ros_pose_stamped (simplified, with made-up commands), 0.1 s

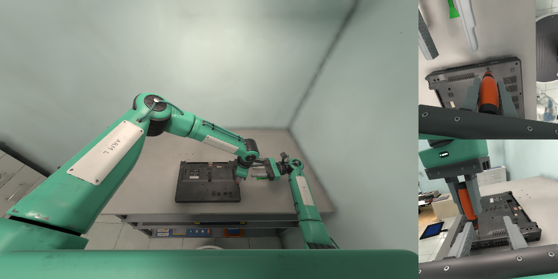R 525 -229 118, -1 99 -12, 100 1 0, 50. L 486 -156 123, 0 0 -100, -94 35 0, 26. Base. Head 0 46. Camera 135 -2 756, 69 0 -72, 0 -100 0
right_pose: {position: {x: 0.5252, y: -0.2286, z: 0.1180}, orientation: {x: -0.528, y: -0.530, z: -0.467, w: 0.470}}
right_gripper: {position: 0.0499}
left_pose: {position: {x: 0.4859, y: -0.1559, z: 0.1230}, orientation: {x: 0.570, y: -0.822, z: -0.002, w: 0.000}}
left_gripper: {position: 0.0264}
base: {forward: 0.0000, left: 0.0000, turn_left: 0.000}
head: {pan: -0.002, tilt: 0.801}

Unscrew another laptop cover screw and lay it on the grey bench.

right_pose: {position: {x: 0.5257, y: -0.2288, z: 0.1182}, orientation: {x: -0.528, y: -0.531, z: -0.468, w: 0.470}}
left_pose: {position: {x: 0.4859, y: -0.1559, z: 0.1181}, orientation: {x: 0.640, y: -0.769, z: -0.003, w: 0.000}}
left_gripper: {position: 0.0000}
base: {forward: -0.0001, left: -0.0001, turn_left: 0.000}
